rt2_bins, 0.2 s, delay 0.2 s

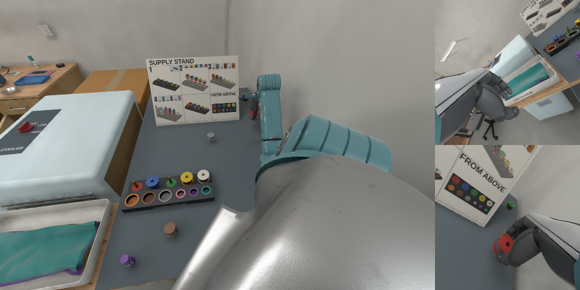R 291 -696 76, 0 0 -100, 40 -92 0, 34, tips 15 23 124, 21 72 125, 4 72 125. L 418 218 147, 20 -14 -97, -80 55 -25, 32, tips 15 -23 124, 21 -70 125, 4 -70 125. Base. Head -59 46. Camera 110 -69 523, 36 -60 -72, -86 -51 0

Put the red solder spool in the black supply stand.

0 128 128 128 128 128 129 203 128 128 128 128 128 128 128 128 128 128 128 128 128 128 128 171 128 128 128 128 128 128 128 128 128 128 128 128 128 128
